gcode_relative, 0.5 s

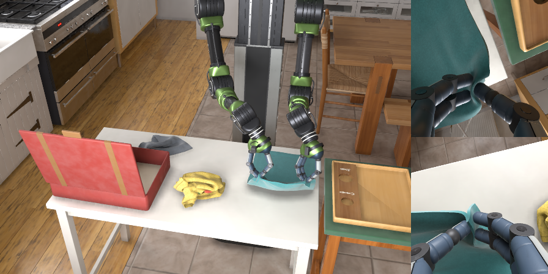R 683 84 159, 34 0 -94, -13 -99 -4, 1, tips 0 -18 144, 12 0 145, -12 0 144. L 681 279 158, 35 0 -94, 50 85 18, 1, tips 0 1 143, 12 -16 146, -12 -17 145. Base. Camera 2027 173 1232, -81 -18 -56, -20 98 -1

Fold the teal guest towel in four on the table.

T1 G91 G1 X4.2 Y-0.9 Z-2.3 A0.0 B0.2 C-0.3 S0.0
T2 G91 G1 X4.6 Y0.1 Z-2.4 A-0.1 B0.3 C0.0 S0.0
